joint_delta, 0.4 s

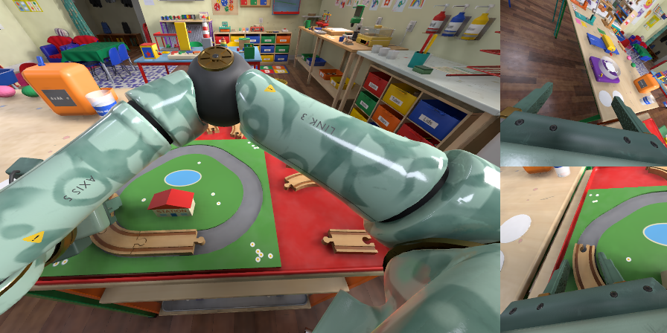R joints 132 -8 -104 95 -162 120 78, 621 63 772, 73 -21 -65, -27 -96 0, 53. L joints 165 -19 62 137 44 124 -128, 398 466 1025, 82 27 -50, 46 -83 32, 110. Torso joints 43. Base. Head -40 45. Camera 288 -53 1067, 54 -46 -70, -65 -76 0

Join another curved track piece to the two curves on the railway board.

R576565484573594421532500 L498499500502501500500500 B500500500
